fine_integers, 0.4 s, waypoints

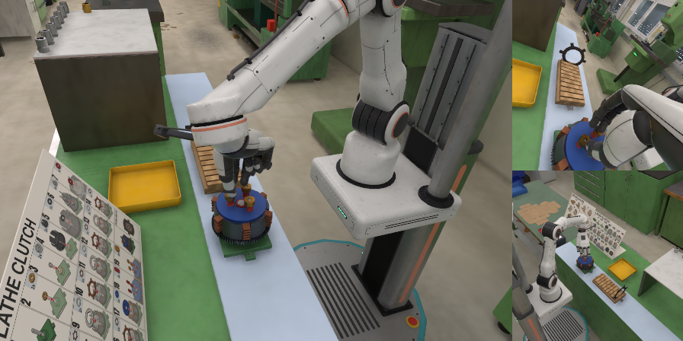R 476 82 991, -4 -6 -100, -55 -83 7, 25, tips 22 44 176, 34 90 178, 9 92 178, -14 58 89, -30 57 80. Base. Camera 642 705 1498, -26 -77 -59, -95 30 4
47565,8228,99057,29418,-8846,-299,2519,2180,4434,17602,3405,9001,17793,906,9166,17820,-1372,5750,8929,-3041,5685,8015,0,0,0

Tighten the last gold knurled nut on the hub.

49131,9040,98412,30207,5288,323,2286,2150,4518,17700,3403,8712,17792,909,8750,17787,-1371,5744,9351,-2982,5584,8501,-5,-14,0
